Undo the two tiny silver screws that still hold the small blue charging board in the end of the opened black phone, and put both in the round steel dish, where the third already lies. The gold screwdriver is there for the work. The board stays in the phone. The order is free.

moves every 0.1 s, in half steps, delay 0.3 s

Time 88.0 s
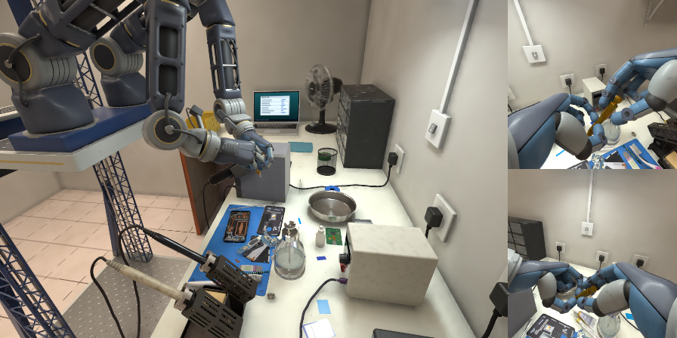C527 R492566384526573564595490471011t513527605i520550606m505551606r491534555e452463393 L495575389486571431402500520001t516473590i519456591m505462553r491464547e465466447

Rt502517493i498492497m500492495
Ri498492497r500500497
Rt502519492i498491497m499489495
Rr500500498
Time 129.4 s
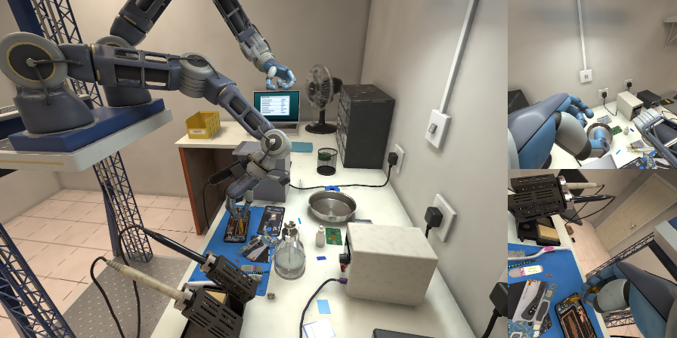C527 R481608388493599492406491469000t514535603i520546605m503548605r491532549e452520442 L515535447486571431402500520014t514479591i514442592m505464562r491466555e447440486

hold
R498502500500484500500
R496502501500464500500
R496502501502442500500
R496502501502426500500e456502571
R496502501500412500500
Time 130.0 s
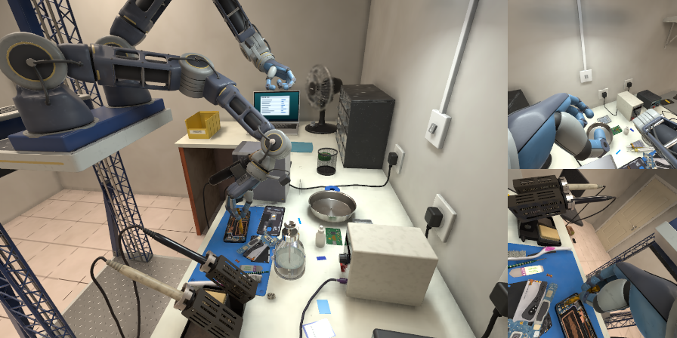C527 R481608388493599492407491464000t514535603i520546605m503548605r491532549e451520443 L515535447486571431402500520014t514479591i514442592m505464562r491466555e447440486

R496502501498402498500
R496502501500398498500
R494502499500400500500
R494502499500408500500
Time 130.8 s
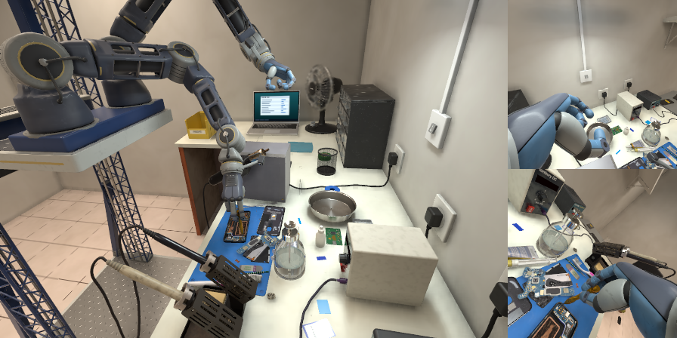C527 R481608388505600492504492400000t514535603i520546605m503548605r491532549e437510465 L515535447486571431402500520014t514479591i514442592m505464562r491466555e447440486

R498500500500414498500
R498500500502404500500
R498500498502400500500
R496500499502400500500e530532431
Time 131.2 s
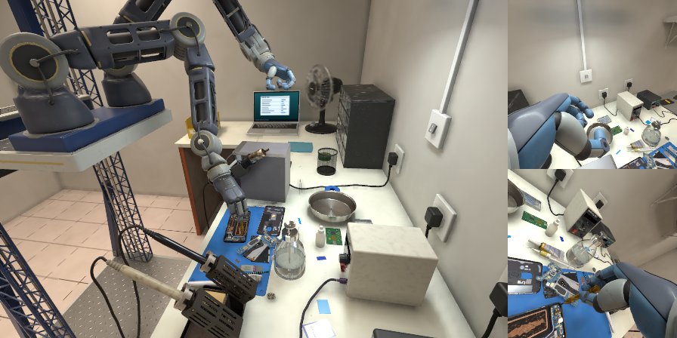C527 R481608387510599495565490424000t514535603i520546605m503548605r491532549e451494445 L515535447486571431402500520014t514479591i514442592m505464562r491466555e447440486

R498500498502400502500
R498500498502398502500e520544443
R499500496502398500500
R497500496500398500500e510550460
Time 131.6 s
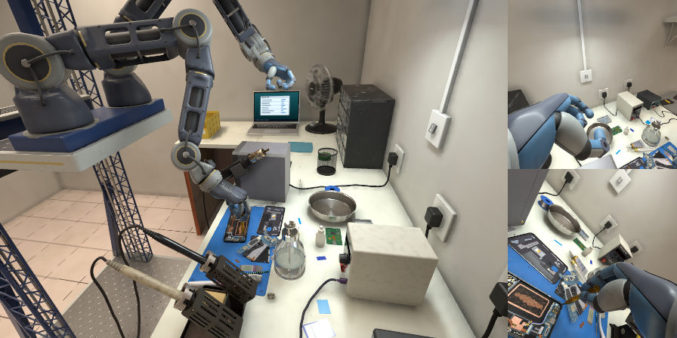C527 R481608388510599503599490488000t514535603i520546605m503548605r491532549e458498430 L515535447486571431402500520014t514479591i514442592m505464562r491466555e447440486

R499500496500400500500e506554469
R500500498500400500500
R500500498500400500500e499554480
R500500498500400500500
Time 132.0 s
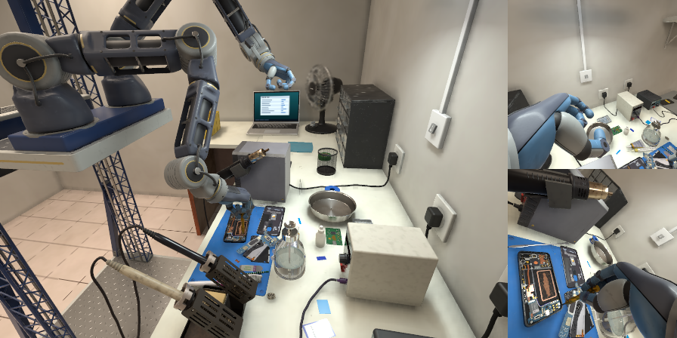C527 R481608388506599509585490552000t514535603i520546605m503548605r491532549e460506423 L515536447486571431402500520014t514479591i514442592m505464562r491466555e447440486

R498500502500400500500e499530482
R500500502500400500500
R500500502498400500500e501510490
R500500502498400500500
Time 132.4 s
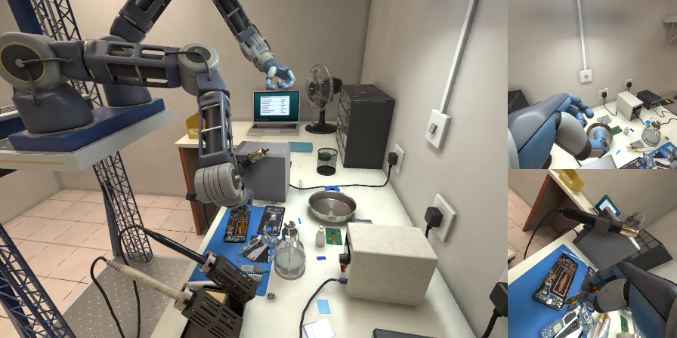C527 R481608387497599510517490598000t514535603i520546605m503548605r491532549e460517418 L515535447486571431402500520014t514479591i514442592m505464562r491466555e447440486

R500500502500400500500e495514511
R498500502500402500500e493512523
R498500502500410498500
R498500502498424500500
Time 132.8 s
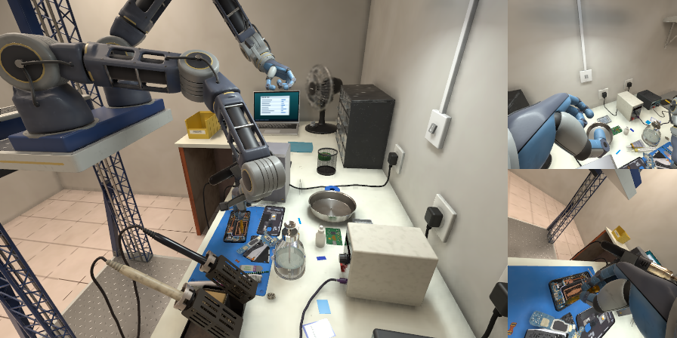C527 R482608388492599506453491588000t514535603i520546605m503548605r491532549e460520417 L515535447486571431402500520014t514479591i514442592m505464562r491466555e447440486

R498500502498442500500
R498500502500456500500
R498500500500476500500
hold
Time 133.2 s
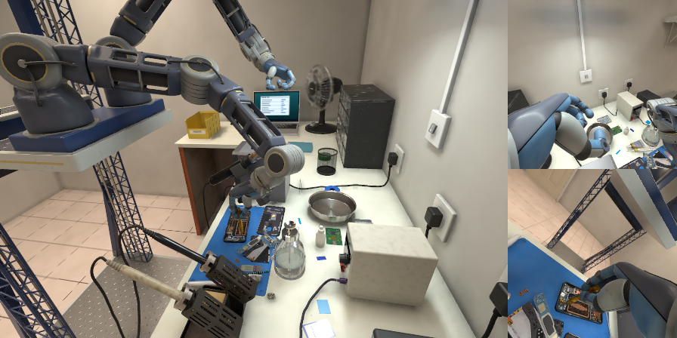C527 R481608388489599499407490535000t515535603i520546605m503548605r491532549e457523426 L515535447486571431402500520014t514479591i514442592m505464562r491466555e447440486

hold
R498496500500500498500
R498494500
R498490500
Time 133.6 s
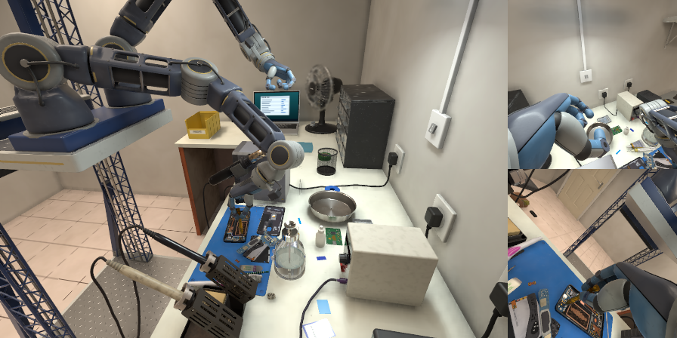C527 R481608388489599498403490520000t515535603i520546605m503548605r491532549e457523429 L515535447486571431402500520014t514479591i514442592m505464562r491466555e447440486

R498488500
R498488500
R498490500500504500500
R498494498500520500500
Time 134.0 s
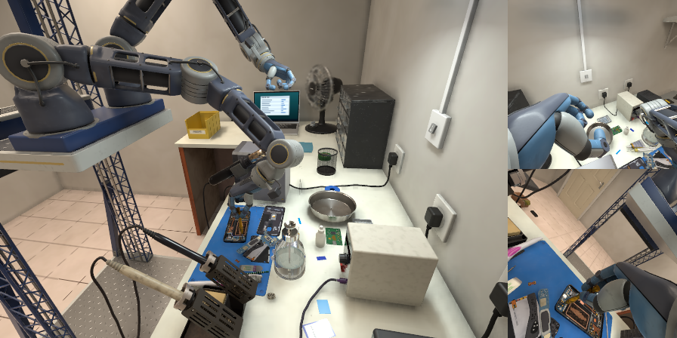C527 R482607388490599497402491520000t514535603i520546605m503548605r491532549e457522429 L515535447486571431402500520014t514479591i514442592m505464562r491466555e447440486

R497498496500540502500
R497498494500564502500
R497496494500584500500
R497496494502600500500e514476445
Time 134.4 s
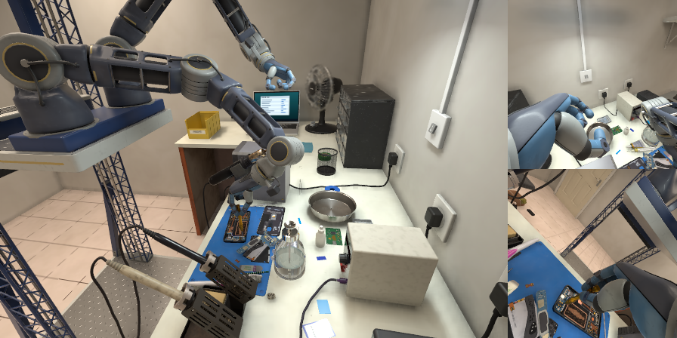C527 R481605388490599498404491526000t514535603i520546605m503548605r491532549e457521428 L515535447486571431402500520014t514479591i514442592m505464562r491466555e447440486

R495498495502610500500
R493498493502614500500
R493498495502614500500e506460475
R493496497502614500500
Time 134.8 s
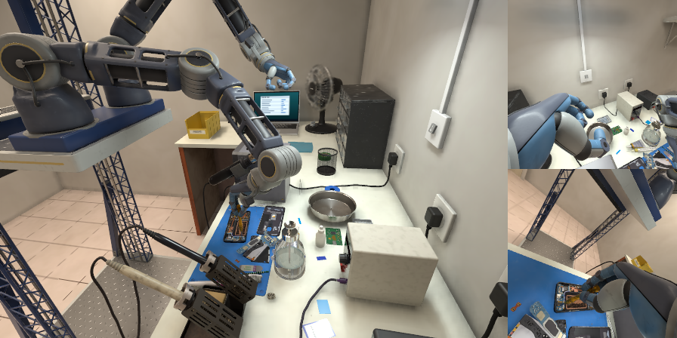C527 R481605387490599505435490576000t514535603i520546605m503548605r491532549e460517418 L515535447486571431402500520014t514479591i514442592m505464562r491466555e447440486

R493496497502614500500e503454492
R493498497502616498500
R494498501500614498500e498452512
R494496501500614500500
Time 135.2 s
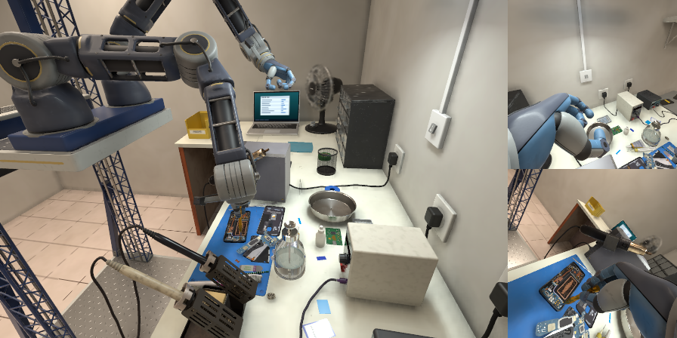C527 R481605386497599512516489598000t514535603i520546605m503548605r491532549e462508412 L515535447486571431402500520014t514479591i514442592m505464562r491466555e447440486

R496498503500614500500e492458531
R498498500500614500500e489462550
R498498500498614500500
R498496500498612500500
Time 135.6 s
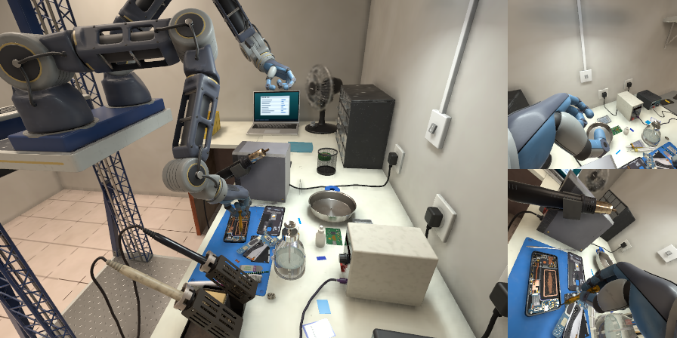C527 R480605386509599509590488541000t514535603i520546605m503548605r491532549e461495415 L515535447486571431402500520014t514479591i514442592m505464562r491466555e447440486

R500496502498610500500e468482600
R502498502498606500500e453506636
R504496501498600498500e443524638
R504496501498588498500
